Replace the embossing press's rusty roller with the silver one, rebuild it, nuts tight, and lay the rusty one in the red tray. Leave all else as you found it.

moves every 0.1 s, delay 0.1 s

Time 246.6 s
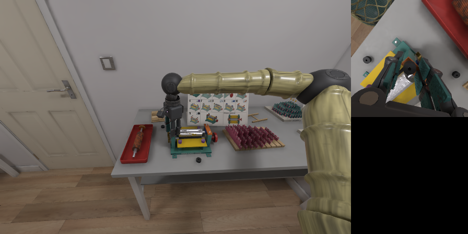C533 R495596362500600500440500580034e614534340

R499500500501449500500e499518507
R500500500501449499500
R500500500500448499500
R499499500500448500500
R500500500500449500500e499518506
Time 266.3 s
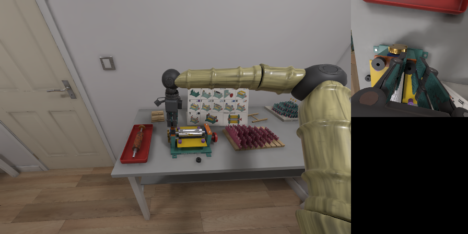C533 R494595377500600500521500598021e609530341

R499503500501553500500
R499503500500553500500
R499503500500552500500
R499503499501552500500e494482493
R499503500500553500500
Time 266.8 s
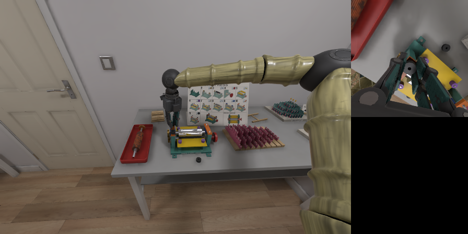C533 R494595377500600500593500536021e606520337

R499503500500553500500
R499503499500554500500
R499503499500554500500
R498503499500555500500e488478489
R498503499500555500500
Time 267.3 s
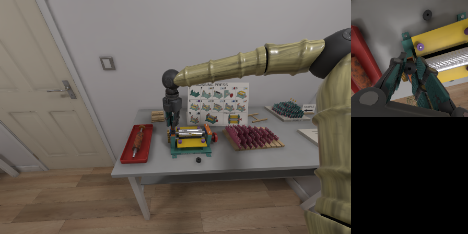C533 R494595377500600500579500439021e602509332

R498503499500555500500
R498503499500555500500
R498503499500544500500e486481490
R498503499500523500500
R498503500500507500500
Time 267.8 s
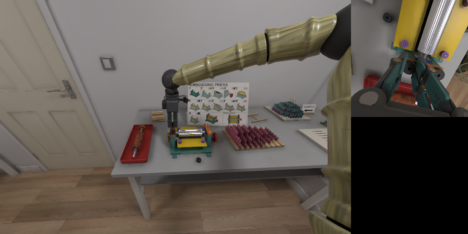C533 R495595377501600500499500400021e594496324

hold
hold
R498503499500499500513
R498503499500494500500
R499502500500476500500
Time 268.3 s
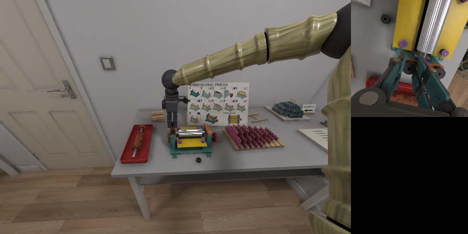C533 R494596377501600500500500400031e594496324

R500499500500457500500
R501499500500449500500
R500500500500447500500
R499500500500447500500e514527514
R500500500500447500500
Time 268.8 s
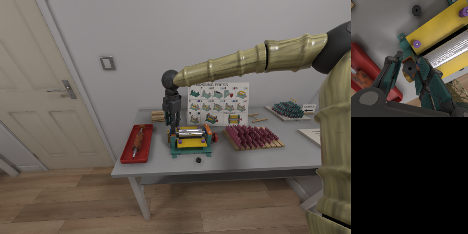C533 R494596377501600500575500434034e600506330

R500500500500447500500
R500500500500447500500
R499500500500447500500
R500500500500447500500e507522510
R500500500500447500500
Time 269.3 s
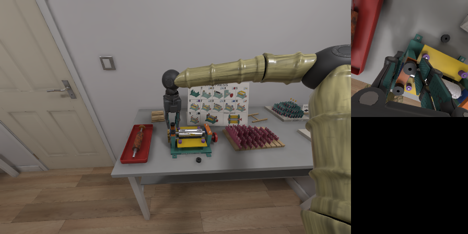C533 R494596377500600500595500530034e606518336

R500500500500447500500
R500500499500447499500
R499501500500448499500e503519508
R499500500500449500500
R500500500500449500500
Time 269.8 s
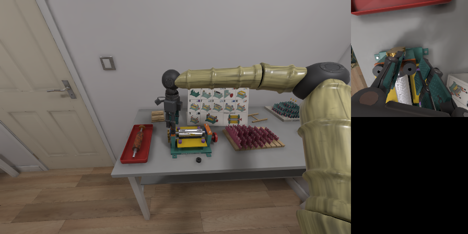C533 R494596377500600500526500597034e609529340

R500500500500449500500
R500500500500450500500e502517506
R500500500500450500500
R500500500500450500500
R499500499500450499500e500515506
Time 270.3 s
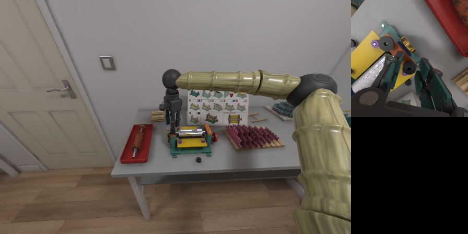C533 R494595377500600500435500576034e610538343

R499500499500449499500
R500501500500450500500
R500500500500449500500
R500499500500449500500e499514505
R499500500500449500500
